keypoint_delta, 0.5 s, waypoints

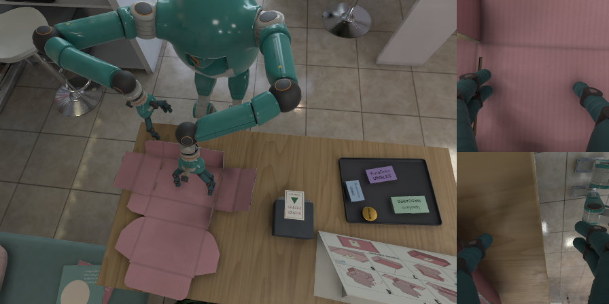R -306 862 468, 23 97 -10, 22 4 98, 106, tips 0 -62 146, 12 61 147, -12 61 146. L -169 870 213, -6 89 -45, -98 4 21, 105, tips 0 61 145, 12 -61 147, -12 -61 147. Base. Camera 891, -5 93 37, 100 5 0

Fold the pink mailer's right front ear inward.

R499503494499500495500501504t500499500i500500500m500500500 L499512499501503503509497502t500501500i500500500m500500500
